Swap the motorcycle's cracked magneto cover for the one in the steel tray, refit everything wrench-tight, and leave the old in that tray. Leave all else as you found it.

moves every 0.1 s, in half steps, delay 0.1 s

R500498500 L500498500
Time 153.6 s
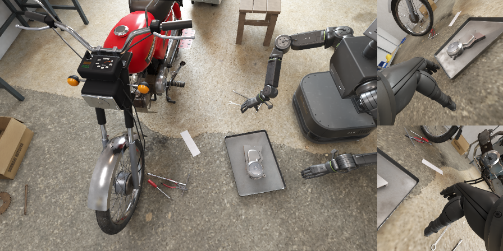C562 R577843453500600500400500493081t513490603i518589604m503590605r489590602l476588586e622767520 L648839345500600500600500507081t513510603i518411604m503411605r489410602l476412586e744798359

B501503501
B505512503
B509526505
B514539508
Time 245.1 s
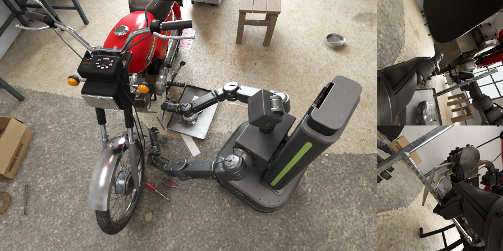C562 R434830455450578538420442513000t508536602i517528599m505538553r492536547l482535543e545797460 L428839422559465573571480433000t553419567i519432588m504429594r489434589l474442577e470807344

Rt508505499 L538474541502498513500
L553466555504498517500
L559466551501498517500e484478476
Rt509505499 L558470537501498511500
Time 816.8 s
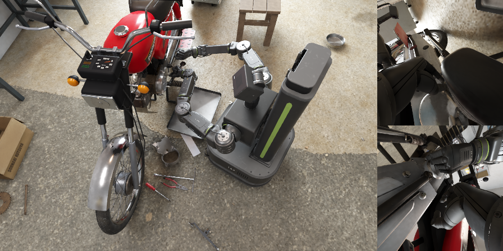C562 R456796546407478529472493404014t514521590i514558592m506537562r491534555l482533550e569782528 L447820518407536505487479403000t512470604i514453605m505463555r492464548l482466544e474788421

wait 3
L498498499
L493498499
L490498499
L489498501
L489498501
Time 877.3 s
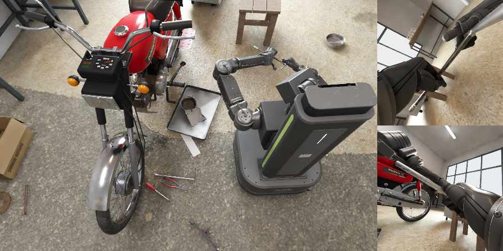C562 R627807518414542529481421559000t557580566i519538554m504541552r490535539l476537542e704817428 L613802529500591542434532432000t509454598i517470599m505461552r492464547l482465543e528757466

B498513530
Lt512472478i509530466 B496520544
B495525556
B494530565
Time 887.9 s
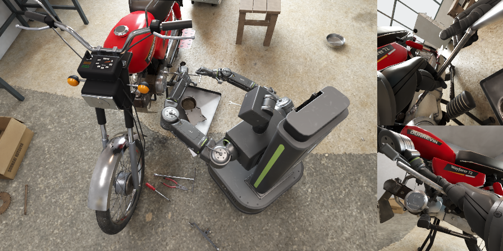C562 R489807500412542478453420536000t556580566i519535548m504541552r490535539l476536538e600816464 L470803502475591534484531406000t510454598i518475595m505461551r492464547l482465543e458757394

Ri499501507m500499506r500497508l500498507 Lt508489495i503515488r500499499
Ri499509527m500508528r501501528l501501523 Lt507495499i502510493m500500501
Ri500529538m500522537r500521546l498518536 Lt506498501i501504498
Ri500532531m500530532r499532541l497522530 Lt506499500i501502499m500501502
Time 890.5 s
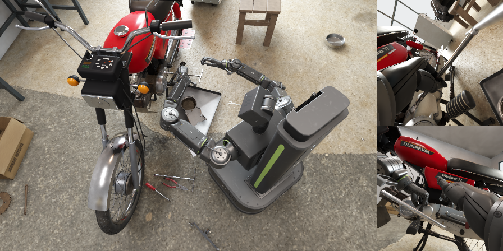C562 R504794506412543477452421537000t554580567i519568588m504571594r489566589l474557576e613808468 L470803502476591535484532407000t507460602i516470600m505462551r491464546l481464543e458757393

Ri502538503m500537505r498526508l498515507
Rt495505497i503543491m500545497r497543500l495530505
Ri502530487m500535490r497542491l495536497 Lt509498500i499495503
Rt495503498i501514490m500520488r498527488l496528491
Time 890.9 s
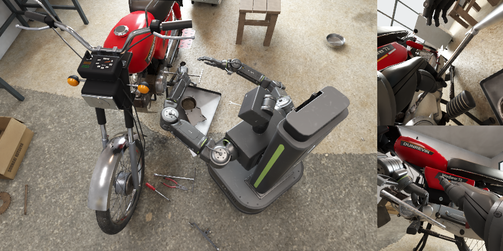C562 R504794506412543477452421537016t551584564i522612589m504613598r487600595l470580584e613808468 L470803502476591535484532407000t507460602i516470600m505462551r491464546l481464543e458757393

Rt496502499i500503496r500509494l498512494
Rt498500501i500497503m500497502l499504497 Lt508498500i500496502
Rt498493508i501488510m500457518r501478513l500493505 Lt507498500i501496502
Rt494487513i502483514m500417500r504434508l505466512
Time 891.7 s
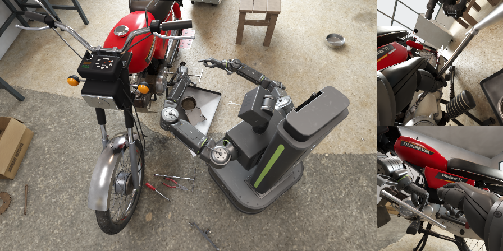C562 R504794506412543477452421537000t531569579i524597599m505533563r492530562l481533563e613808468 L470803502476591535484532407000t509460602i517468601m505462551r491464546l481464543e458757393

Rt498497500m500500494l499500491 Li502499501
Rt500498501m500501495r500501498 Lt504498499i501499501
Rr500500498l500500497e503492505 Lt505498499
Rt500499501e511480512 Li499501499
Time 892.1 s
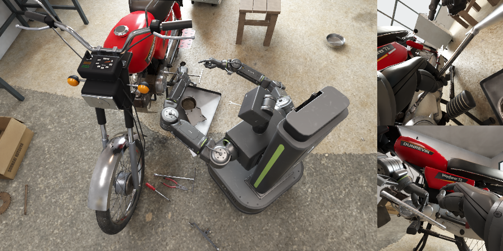C562 R504794506412543477452421537000t528567578i524593602m504533555r491531551l481532547e613808468 L470803502476591535484532407000t510460602i518467602m505462552r491464546l481464543e458757393

Rr500500499l501500499e515470516 Lt505499500
R498500493503504503500 L501496498
R497504482506514508500 L501494498i499500500
R495508466509524514500
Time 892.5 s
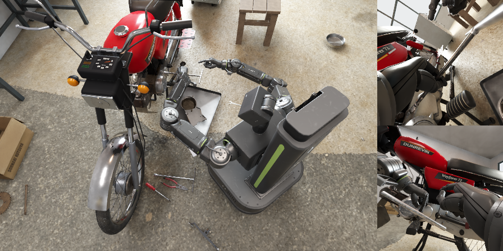C562 R503794506412542479453420537000t528566579i524593602m504534553r492531549l482532546e615805470 L470803502476591535484532407000t510460601i517468601m505462552r491464546l481464543e458757393

R494510458511528518500
R493510457513530519500 Lt506499500i499500500
R493512457514530520500
R497518473511526518500
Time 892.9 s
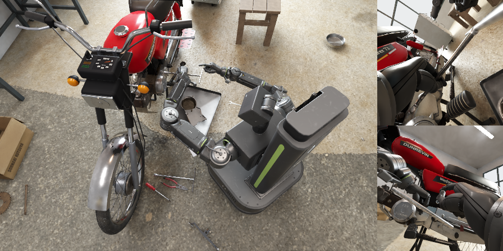C562 R502796501407535493465415538000t528566579i524593602m504534553r492532549l482532546e616814464 L470803502476591535484532407000t509460602i516467601m505462552r491464546l481464543e458757393

R503532503506518511500 L500496497t508498500
R508552531 Li500499500
R509576545
R505594534
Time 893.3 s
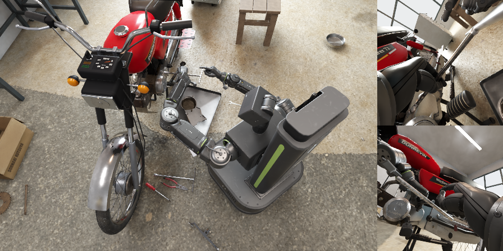C562 R502801500404528506476411538000t528566579i524593602m504534553r492532549l482532546e612825453 L470803502476591535484532407000t508461602i516468601m505462552r491464546l481464543e458757393

R500606506
R494600468
R489582434503500500500
R484552409e506534436 L500494500t508498500
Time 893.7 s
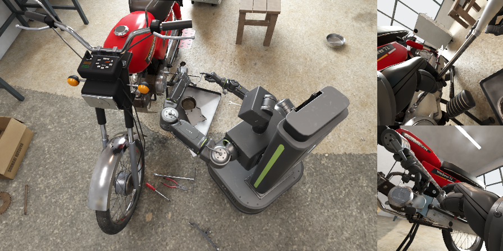C562 R502819501404528506476411538000t528566579i524595601m504534553r492532549l482532546e605832444 L470803501476591535484532407000t508461602i516468601m505462552r491464546l481464543e458757393

R482512396i500497501e524522452 Lt508497500
R482474399e535510475
R483436413
R489410443
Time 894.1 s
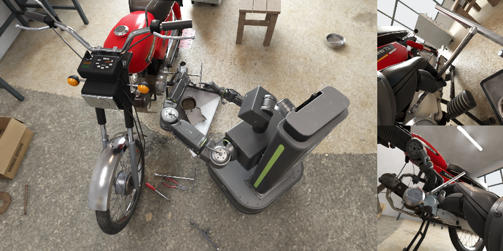C562 R500821485404528507476410537000t528566579i523592602m504534553r492532549l482532546e608837435 L470803502476591535484532407000t508460602i516467601m505462552r491464546l481464543e458757393

R496394478i501500500
R505394518 L500498500
R511408555
R517436584i501501500
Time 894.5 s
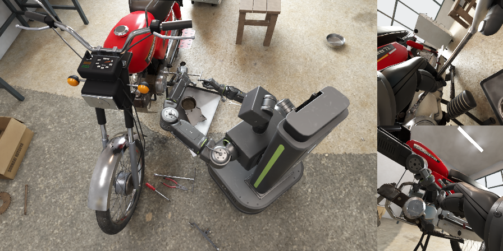C562 R499805482404528507476410537000t528566579i524591602m504534553r492532549l482532546e613832443 L470803502476591535484532407000t508460602i516467601m505462552r491464546l481464543e458757393

R518472604
R520512605i500502500
R517550592
R513564567i499502499 Lt508499500i500501500
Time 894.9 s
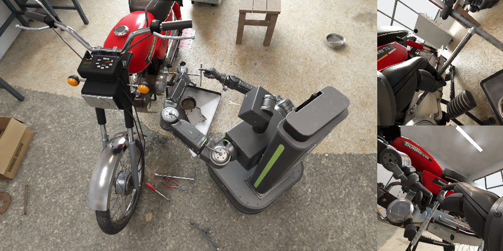C562 R502801498404528506476410536000t528566579i526592602m504534553r492532549l482532546e613824454 L469803502476591535484532407000t508460602i516466601m505462552r491464546l481464543e458757393

R508548536i499499500 L500496497
Ri498499500
R502504501501502498500i499499500
hold
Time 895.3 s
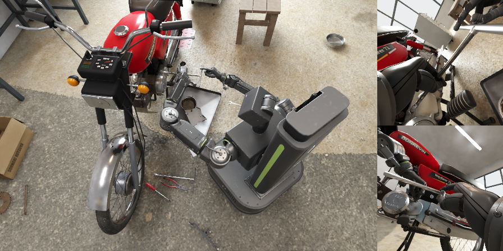C562 R503808505404528506476410537000t528566579i524592602m504534553r492532549l482532546e610826453 L469803502476591535484532407000t508461602i516467601m505462552r491464546l481464543e458757393

hold
R498536493
R496572483 L498496499
R492592458
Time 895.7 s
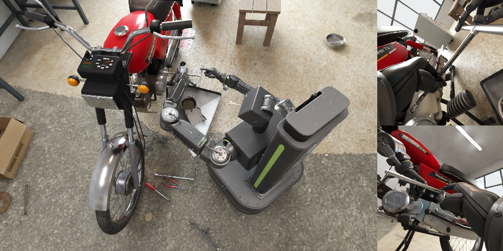C562 R503809505404528507476410536000t528566579i524593602m504534553r492532549l482532546e610826452 L469803502476591535484532407000t508461602i516467601m505462552r491464546l481464543e458757393

R488582431
R483548408
R482512396i501497501
R481468401i501498501
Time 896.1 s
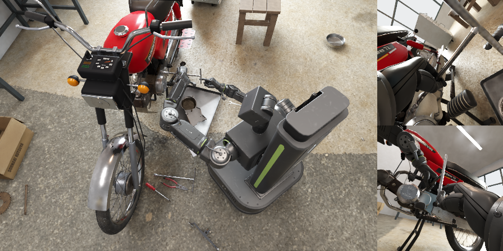C562 R501823493404528507476410537000t528566579i524593602m504534553r492532549l482532546e608834441 L469803502476591535484532407000t508461602i516468601m505462552r491464546l481464543e458757393

R484436415503498500500 Lt508497500i499499501
R491406447 L500498500
R499392480 Li500499500
R504394522 Lt509496499
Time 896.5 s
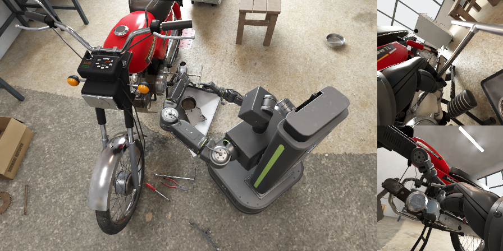C562 R498815481405529507476410536000t528566579i524591603m504534553r492532549l482532546e611835438 L469803502476591535484532407000t507462602i516467602m505462552r491464546l481464543e458757393

R511408557i501502499
R517440587 Lt509494499i500502500
R520474602i500502499
R520518602i500502499 Li500503499
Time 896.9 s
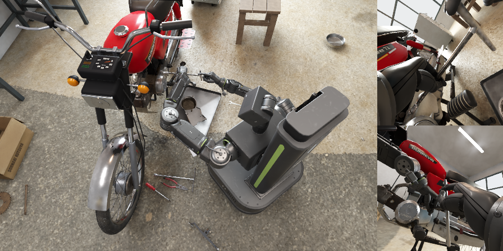C562 R500799490404529507475410535000t528566579i525591602m504534553r492532549l482532546e614826452 L469803502476591535484532407000t507460602i516466602m505462552r491464546l481464543e458757393

R517552592i499502499e472506499
R513584562500502500500e464526474 L498496499t510495499
R506602529
R500598494
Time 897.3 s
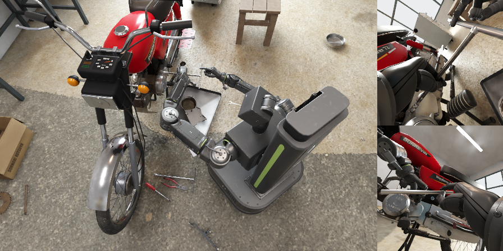C562 R503808504404528507476410535000t528566579i525594601m504534553r492532549l482532546e611825454 L469803502476591535484532407000t507461603i516466602m505462552r491464546l481464543e458757393

R494584471i498500501
R492560458i499499501
R490542454i499498501
R493524459
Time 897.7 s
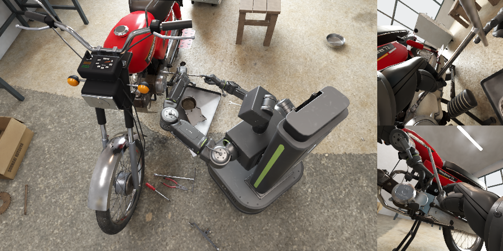C562 R502822500404528507476410535000t528566579i524595601m504534553r492532549l482532546e607831446 L469803502476591535484532407000t507461603i516467602m505462552r491464546l481464543e458757393

R493512465i500497501
R497504476i500497501
Ri501497501
Ri501497501
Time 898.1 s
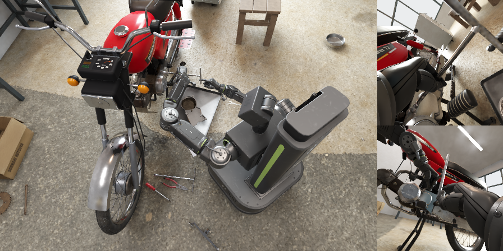C562 R501825495404529507476410535000t528566579i523593602m504534553r492532549l482532546e607834441 L469803502476591535484532407000t507461603i516467602m505462552r491464546l481464543e458757393

hold
hold
hold
R495496475503500500500
R491490447503498500500i501500500
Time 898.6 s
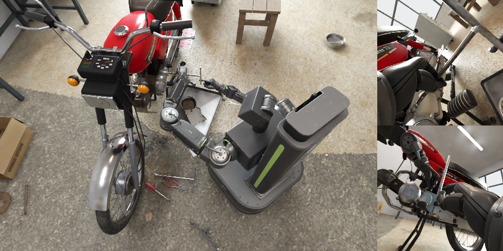C562 R501825494404529507476410535000t528566579i524591602m504534553r492532549l482532546e607834441 L469803502476591535484532407000t507461603i516467602m505462552r491464546l481464543e458757393

R486466422 L500496500499500502500
R486436416i502500500
R490404438502500501500
R497384476 L498498499
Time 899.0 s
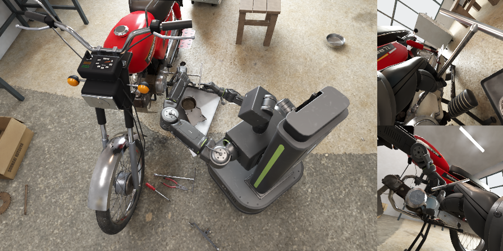C562 R499818482405529507475409535000t528566579i524591602m504534553r492532549l482532546e610835438 L469803502476591535484531407000t507462603i516467602m505462552r491464546l481464543e458757393

R506386527i501501500
R513404567i501502499
R518446598
R520488613i500503499 Lt509493498i500502499
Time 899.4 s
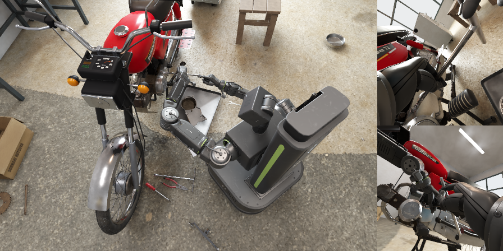C562 R500801487404528507476409534000t528566579i525590603m504534553r492532549l482532546e614828449 L468803502476591534484531406000t507461603i516467602m505462552r491464546l481464543e458757393

R520540605i499503499
R515578583
R507606538e464536463 L498496499
R498614493i498500500e465548443
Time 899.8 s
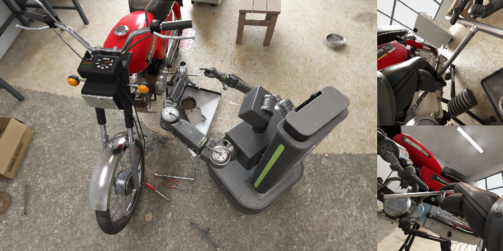C562 R502808503404528507476409534000t528566579i526594601m504534553r492532549l482532546e612824454 L468803502475591534484531406000t507461602i516466602m505462552r491464546l481464543e458757393

R489600443e477554426 Lt510495499
R484572409i498498501
R481522388i499497502
R480476387i500496502
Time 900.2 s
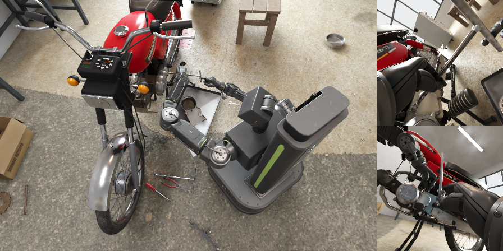C562 R501823495404528507476409534000t528566579i523595601m504534553r492532549l482532546e607832444 L468803502475591535484531406000t507461603i516467602m505462552r491464546l481464543e458757393

R484428409 L500498500
R490398441i501500500 L500498500
R499386492i501500500
R507388535i501500500 Lt509493498
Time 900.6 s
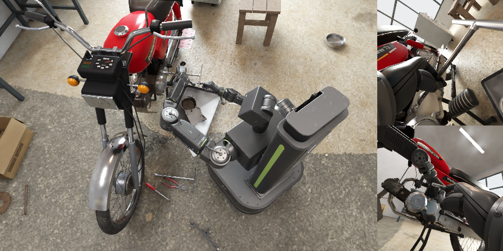C562 R498812480404529508476409534000t528566579i523591603m504534553r492532549l482532546e611835439 L468803502476591535484531406000t507462603i516467602m505462552r491464546l481464543e458757393

R514416578i501499500
R520452605i501499500
R522504612 L498498499t510493499
R520548602i500501499 L498498499
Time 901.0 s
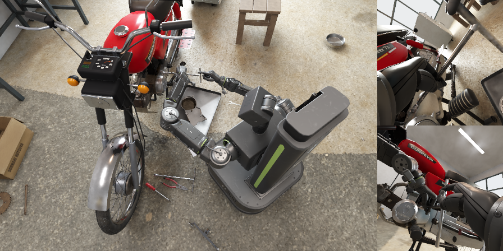C562 R500800493404528507476409534000t528566579i525589603m504534553r492532549l482532546e614825453 L468803502476591534484531406000t507461602i516467602m505462552r491464546l481464543e458757393

R513588570i499502499
R506610529i499503498 Lt510495499
R496614478i499503499
R489598434i498501500
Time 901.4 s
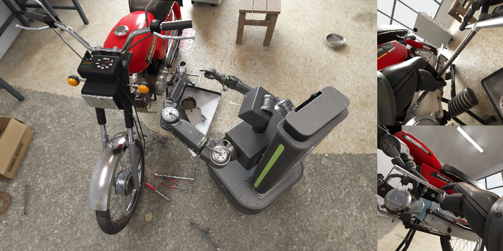C562 R502814504404528507476409534000t528566579i525593601m504534553r492532549l482532546e610826453 L468804502475591534484531406000t507461603i516466602m505462552r491464546l481464543e458757393

R481556401i499500500
R480512384i499498501
R480460392i500497501 L498496499
R486422413i501498501
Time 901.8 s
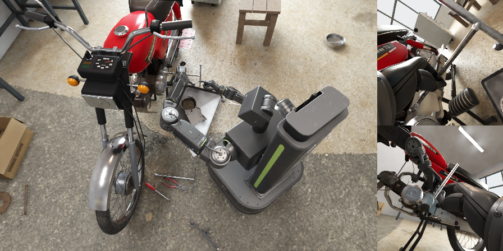C562 R499823488404528508476409534000t528566579i523595601m504534553r492532549l482532546e609834441 L467803502476591535484531406000t507462603i516467602m505462552r491464546l481464543e458757393

R493392457i501498501
R500382500i502499501
R509396550
R516422585
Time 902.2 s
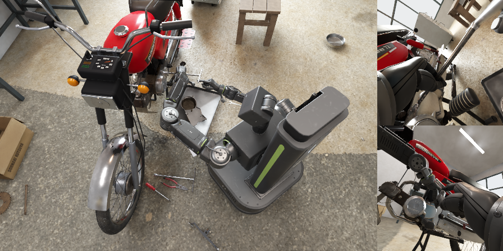C562 R498808481404529508476409534000t528566579i523591603m504534553r492532549l482532546e613832444 L467803502476591535484531406000t507462603i516467602m505462552r491464546l481464543e458757393

R520468608
R520510613i500501499e488470538 Lt510493498
R517548592e479496508
R513568564i499502499 L498496499
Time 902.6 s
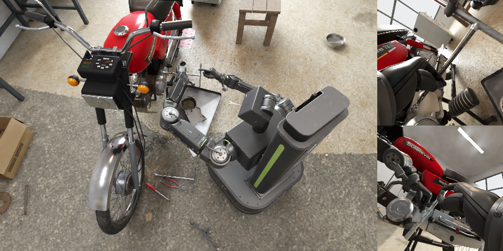C562 R501801499404528507476409534000t528566579i526591603m504534553r492532549l482532546e613823456 L467803502476591534484531406000t507461603i516466602m505462552r491464546l481464543e458757393

R506574532i499502499
R502568513
R500554497i498500500
R499540492i498499500
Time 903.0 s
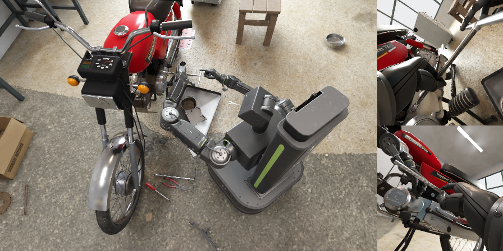C562 R502813505404528507476409534000t528566579i525594601m504534553r492532549l482532546e609826453 L467803502475591534484531406000t507461603i516466602m505462552r491464546l481464543e458757393

R498524490
Ri499498501
hold
Ri500498501
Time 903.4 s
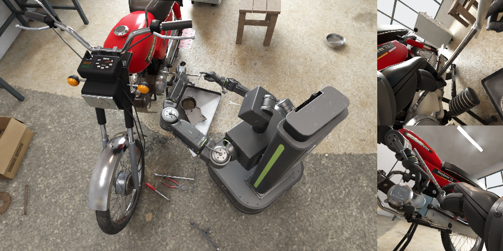C562 R502818504404528507476409534000t528566579i523594601m504534553r492532549l482532546e608828451 L467803502476591535484531406000t507461603i516466602m505462552r491464546l481464543e458757393

hold
Ri501497501
hold
Ri501497502
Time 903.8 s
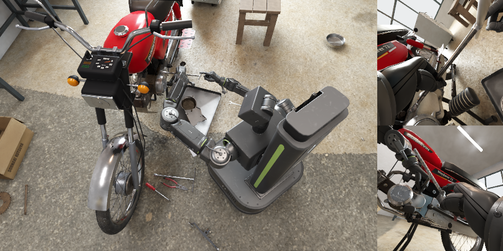C562 R502818504404528507476409534000t528566579i524593601m504534553r492532549l482532546e608828451 L467803502476591535484531406000t507461603i516466602m505462552r491464546l481464543e458757393

R499506492
R497522476 L500494497501500498500
R492532451498500499500i500497501
R486530424
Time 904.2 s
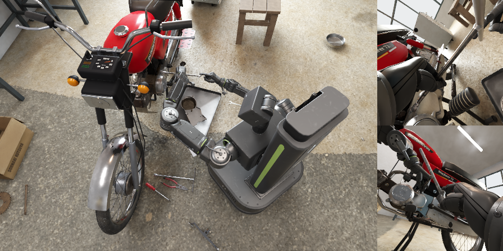C562 R502820502404528507476409534000t528566579i524593602m504534553r492532549l482532546e608828450 L467803502476591535484532407000t507461603i516466602m505462552r491464546l481464543e458757393

R483508410 L500496500
R484480409i501499500
R486456424i501499500
R492442448
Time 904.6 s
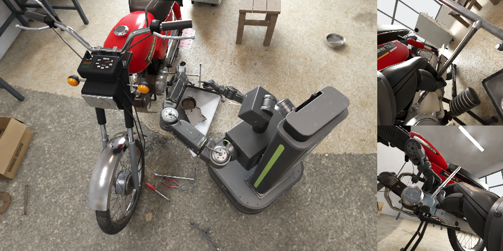C562 R499821490405529507475410535000t528566579i524591603m504534553r492532549l482532546e610833442 L467803502476590535484532407000t507462603i516467602m505462552r491464546l481464543e458757393

R495442472i501501499
R498448490
R499458502i501503499
R500468506
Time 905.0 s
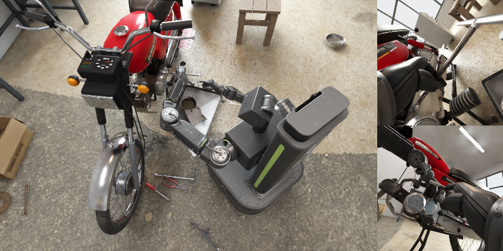C562 R498811483405529507475410535000t528566579i524589603m504534553r492532549l482532546e612832443 L467803502476591535484532407000t507461603i516467602m505462552r491464546l481464543e458757393

R502478507 L498498499
R502486504i500502499
Ri500502499
Ri500503499
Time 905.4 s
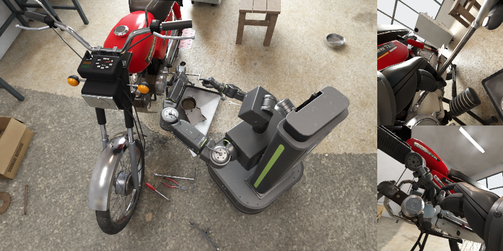C562 R498808484405529507475410535000t528566579i525591602m504534553r492532549l482532546e613831446 L467803502476591535484532407000t507461603i516467602m505462552r491464546l481464543e458757393

R500498500
hold
hold
hold
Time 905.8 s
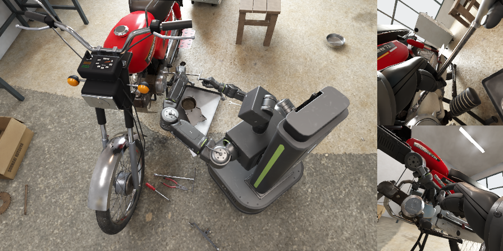C562 R498808484405529507475410535000t528566579i525593602m504534553r492532549l482532546e613831446 L467803502476591535484532407000t507461603i516467602m505462552r491464546l481464543e458757393

R500496503
R500492506i499501499
R502488507
R502486507
R501484508
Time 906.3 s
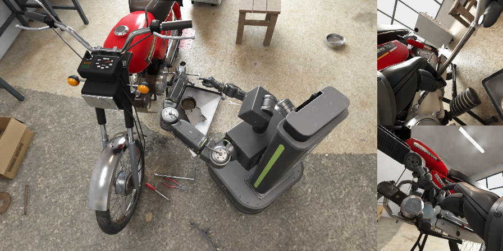C562 R498807485405529507475410535000t528566579i525592602m504534553r492532549l482532546e613830447 L467803502476591535484532407000t507461603i516466602m505462552r491464546l481464543e458757393

R501484508500500503500
R502486510
R502490510i499502500
R504490511500500500500 L501498498
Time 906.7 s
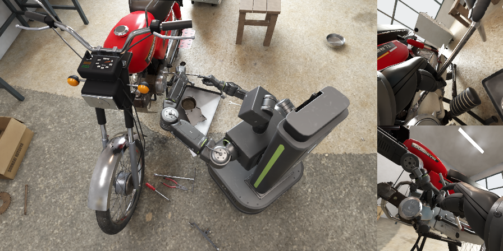C562 R498805486404528507476409535000t528566579i524592602m504534553r492532549l482532546e612829448 L466803502476591535484532407000t507461603i516466602m505462552r491464546l481464543e458757393

R502490513
R502490513
R501490511
R502492513
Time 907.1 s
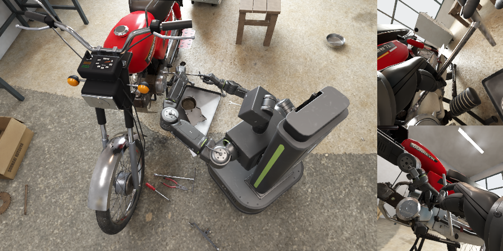C562 R499804488404528507476409535000t528566579i524592602m504534553r492532549l482532546e613828450 L467803502476591535484532406000t507461603i516466602m505462552r491464546l481464543e458757393

R502494513
R504496514
R504496514
R504496514
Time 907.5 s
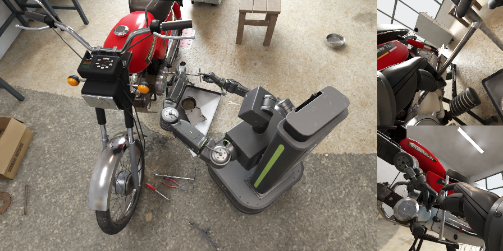C562 R499803491404528507476409535000t528566579i524592602m504534553r492532549l482532546e613827451 L467803502476591535484532406000t507461603i516466602m505462552r491464546l481464543e458757393

R504496514
R502498513
R502500513
R502502513
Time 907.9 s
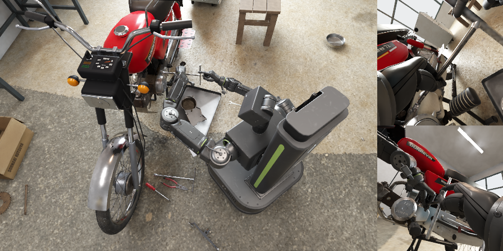C562 R500803493404528507476409535000t528566579i524592602m504534553r492532549l482532546e613826453 L467803502476591535484532406000t507461603i516466602m505462552r491464546l481464543e458757393

R504502514
R504502514i499501499
R502502515
R502502513
